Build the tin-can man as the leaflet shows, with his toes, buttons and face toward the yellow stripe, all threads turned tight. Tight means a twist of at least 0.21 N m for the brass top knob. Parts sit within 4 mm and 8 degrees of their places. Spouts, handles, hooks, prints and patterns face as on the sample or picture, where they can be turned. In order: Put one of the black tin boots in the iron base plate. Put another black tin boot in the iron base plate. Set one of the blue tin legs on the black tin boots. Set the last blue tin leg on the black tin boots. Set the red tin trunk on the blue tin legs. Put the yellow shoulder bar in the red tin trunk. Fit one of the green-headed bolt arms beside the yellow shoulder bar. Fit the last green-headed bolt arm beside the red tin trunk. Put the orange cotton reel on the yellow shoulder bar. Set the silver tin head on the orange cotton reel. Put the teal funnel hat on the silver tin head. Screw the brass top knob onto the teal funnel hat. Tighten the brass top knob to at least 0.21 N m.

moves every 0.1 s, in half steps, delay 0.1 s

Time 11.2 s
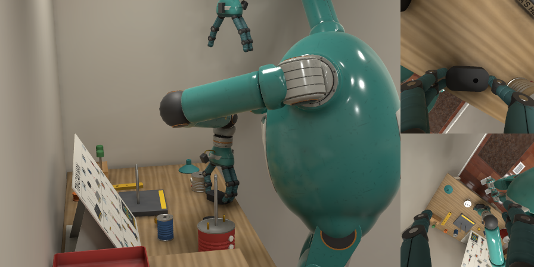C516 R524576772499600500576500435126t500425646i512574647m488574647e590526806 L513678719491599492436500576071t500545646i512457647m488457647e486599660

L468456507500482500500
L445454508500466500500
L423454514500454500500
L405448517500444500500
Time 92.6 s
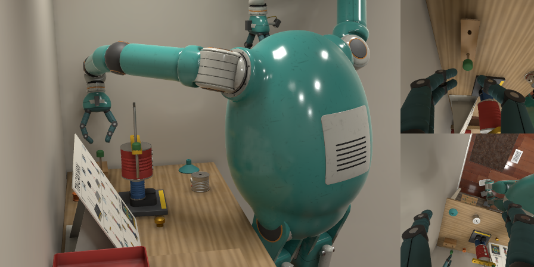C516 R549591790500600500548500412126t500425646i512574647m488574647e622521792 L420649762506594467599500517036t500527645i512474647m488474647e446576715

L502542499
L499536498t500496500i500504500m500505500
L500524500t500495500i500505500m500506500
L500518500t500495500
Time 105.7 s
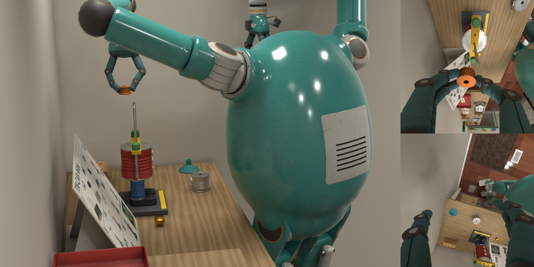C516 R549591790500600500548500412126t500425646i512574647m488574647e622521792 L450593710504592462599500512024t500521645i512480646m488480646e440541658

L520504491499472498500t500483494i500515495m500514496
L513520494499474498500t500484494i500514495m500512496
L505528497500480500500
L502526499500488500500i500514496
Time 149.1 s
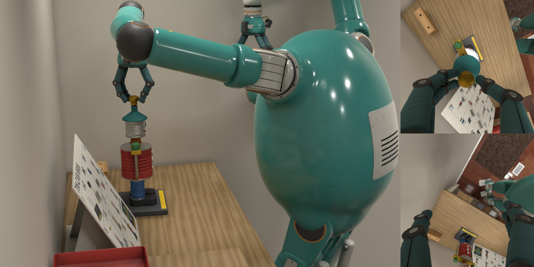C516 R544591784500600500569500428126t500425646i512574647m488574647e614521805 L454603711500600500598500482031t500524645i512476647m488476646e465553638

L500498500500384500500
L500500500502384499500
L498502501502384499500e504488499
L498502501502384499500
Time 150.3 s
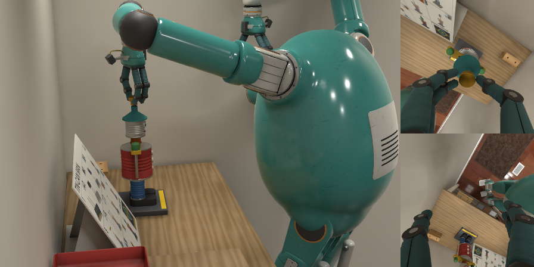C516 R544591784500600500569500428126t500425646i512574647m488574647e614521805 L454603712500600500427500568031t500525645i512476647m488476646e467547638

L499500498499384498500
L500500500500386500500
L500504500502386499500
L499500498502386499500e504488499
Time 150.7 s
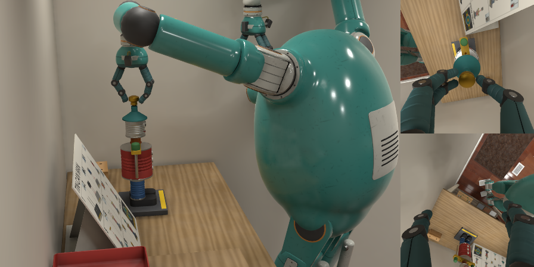C516 R544591784500600500569500428126t500425646i512574647m488574647e614521804 L454603711500600500400500500031t500525645i512476647m488476646e467545638

L500498500501384497500
L502500499499384498500t500498500i500503500m500502500
L502498499500384500500t500497499i500503499
L502500499500394500500t500497500i500504500m500503500e507486500
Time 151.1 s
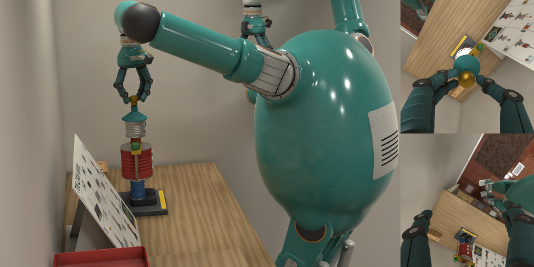C516 R544591784500600500569500428126t500425646i512574647m488574647e614521805 L454603711500600500435500424030t500524645i512477647m488477646e468543638

L500500500502432499500t500496500i500505500m500504500
L500500500502474499500m500504500
Lt500501500i500505500m500504500
Lt500497499i500503499m500502499
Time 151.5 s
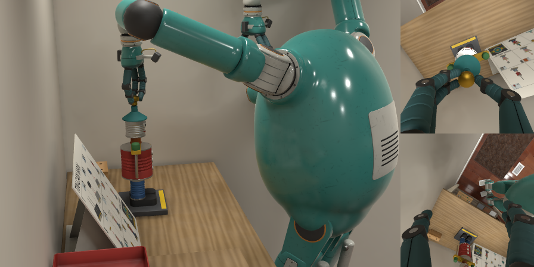C516 R544591784500600500569500428126t500425646i512574647m488574647e614521805 L454603711500600501471501404024t500522645i512481647m488480647e469541637

Lt500487495i500510496m500509497
Lt500478491i500515494m500515495
Lt500476490i500518493m500517494
L498500501498508501500t500477490m500518493
L498500501498548501500i500518493
L498500501500590500500t500479490
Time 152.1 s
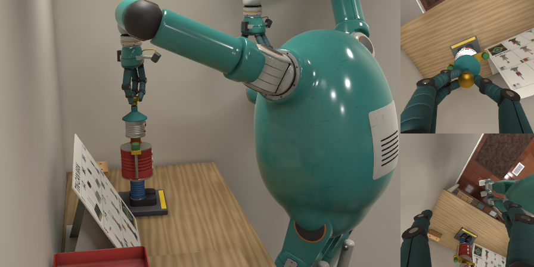C516 R544591784500600500569500428126t500425646i512574647m488574647e614521805 L454603711500600500464500407020t500519645i512482646m488481646e469542638

L500500500500608500500t500479491
L500500500501612502500
L501500502499612503500e498502501
L501500502498614501500
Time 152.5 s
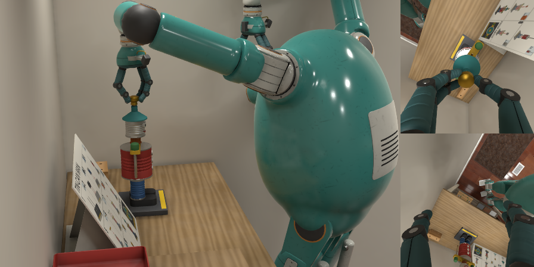C516 R544591784500600500569500428126t500425646i512574647m488574647e614521805 L454603711500600500408500460020t500519645i512482646m488481646e468544637

L501500502498614501500i500517494m500517494
L498500501500614500500
L500500500500614500500
L500500500499614503500
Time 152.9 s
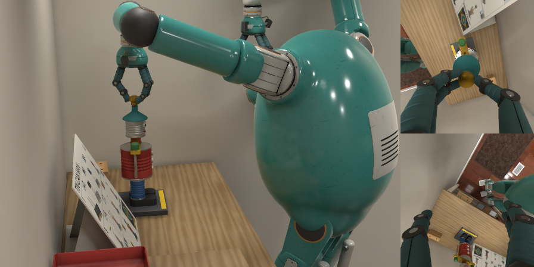C516 R544591784500600500569500428126t500425646i512574647m488574647e614521805 L454603712500600500405500532020t500519645i512482646m488481646e467546638

L503500501499612503500e498504501
L503500501498614501500t500480491i500516494m500516494
L502500499500614500500
L500502500500612500500
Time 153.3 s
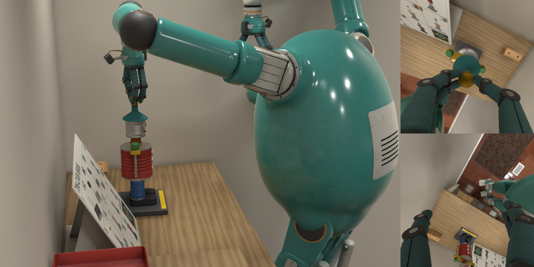C516 R544591784500600500569500428126t500425646i512574647m488574647e614521805 L454603712500600499462500593020t500519645i512482646m488481646e466547638

L500502500500614500500e497506499
L500502500500614500500
L502500499501614502500
L502500499501612502500
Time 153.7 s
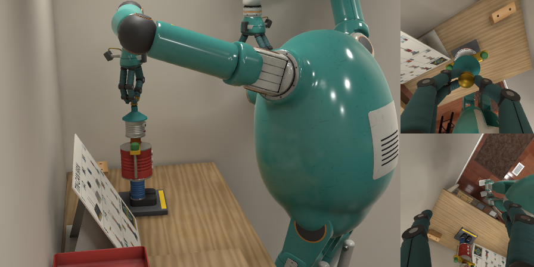C516 R544591784500600500569500428126t500425646i512574647m488574647e614521805 L454603712500600500553500585020t500519645i512482646m488481646e465550638

L501500497498614501500e499506498
L501500497498614501500
L500500500500614500500
L500502500500614500500
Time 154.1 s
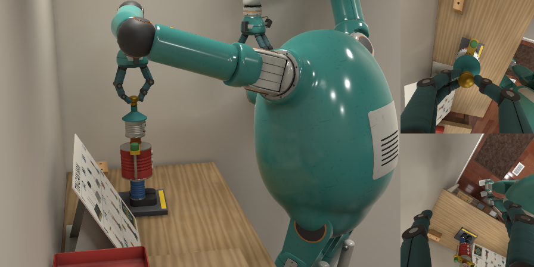C516 R544591784500600500569500428126t500425646i512574647m488574647e614521805 L454603711500600500599500517020t500519645i512482646m488481646e465552638

L499500498500614500500e499506498
L501500497500612500500
L499500498501614502500
L500502500501606502500
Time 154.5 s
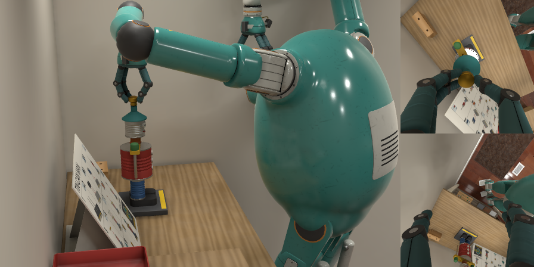C516 R544591784500600500569500428126t500425646i512574647m488574647e614521805 L454603711500600500578500437020t500519645i512482646m488481646e464554637

L500500500498568501500
hold
hold
hold
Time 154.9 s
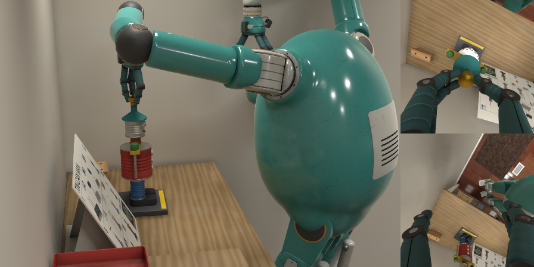C516 R544591784500600500569500428126t500425646i512574647m488574647e614521805 L454603711500600500547500412020t500519645i512482646m488481646e464555638

Lt500490496i500508497m500508497
Lt500501500i500501500m500501500
Lt500502500i500499500m500499500
Lt500502500i500497500m500497500
Lt500502500i500497500m500497500
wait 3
L500500500502476499500
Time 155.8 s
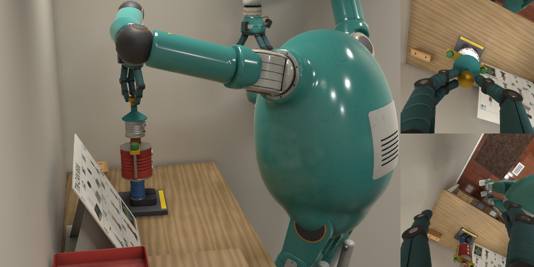C516 R544591784500600500569500428126t500425646i512574647m488574647e614521805 L454603711500600500547500412028t500523645i512478647m488477646e464555638

L500500500502432499500t500501500i500498500e503488498
L500500500500400500500m500499500
L500500500500390500500t500502500
L501500502502388499500
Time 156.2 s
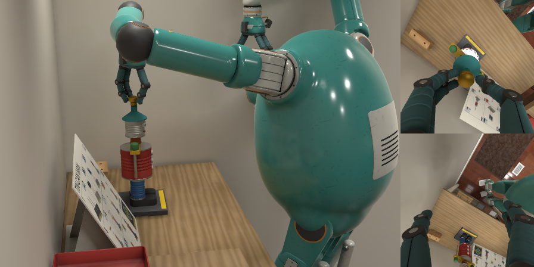C516 R544591784500600500569500428126t500425646i512574647m488574647e614521805 L454604711500600500580500440029t500524645i512477647m488477646e464554637

L500500500502390499500e504488499
L500500500499390498500
L501500502499388498500
L501502502502388499500
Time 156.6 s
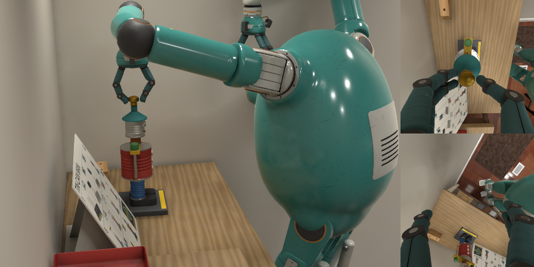C516 R544591784500600500569500428126t500425646i512574647m488574647e614521805 L454603711500600500596500528031t500525645i512477647m488476646e465551638

L498500501502388499500e504488499
L498498501500388500500
L498500501500388500500
L500502500500388500500
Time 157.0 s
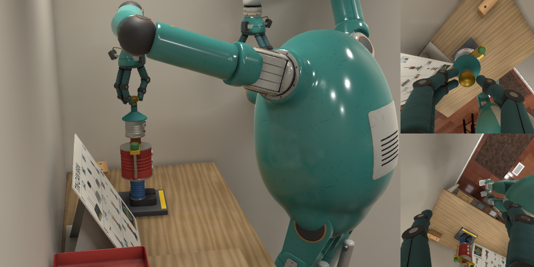C516 R544591784500600500569500428126t500425646i512574647m488574647e614521805 L454603712500600500552500585031t500525645i512477647m488476646e465550638

L499500498502388499500e504488499
L499498498502390499500
L500498500501390497500
L500500500499388498500
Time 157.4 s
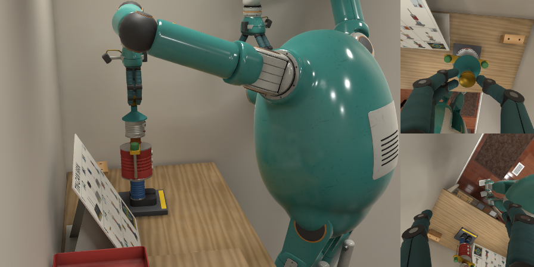C516 R544591784500600500569500428126t500425646i512574647m488574647e614521805 L454603711500600500463500593031t500525645i512477647m488476646e466547637

L498500501500388500500e504488502
L498500501500390500500
L499500498502388499500
L499500498502388499500
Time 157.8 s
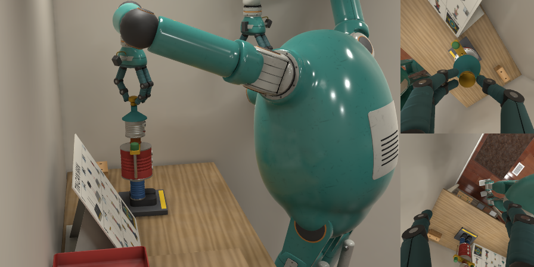C516 R544591784500600500569500428126t500425646i512574647m488574647e614521805 L454603712500600500406500535031t500525645i512477647m488476646e467546638

L501500497499390498500e506486501
L502500499499388498500
L500500500502388499500
L500502500502388499500i500502499m500501500
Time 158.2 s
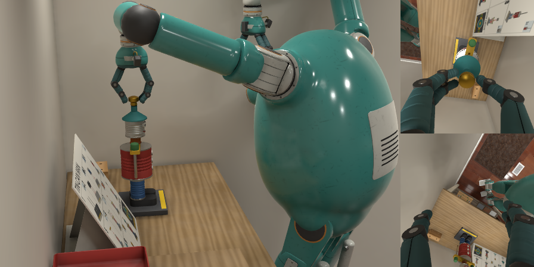C516 R544591784500600500569500428126t500425646i512574647m488574647e614521805 L454603711500600500407500464031t500525645i512477647m488476646e468544638

L502500499500388500500t500495499i500505499m500504499
L500500500500412500500t500496500i500505500m500504500e506488501
L500500500500458500500m500504500
Lt500497501i500504501m500504501
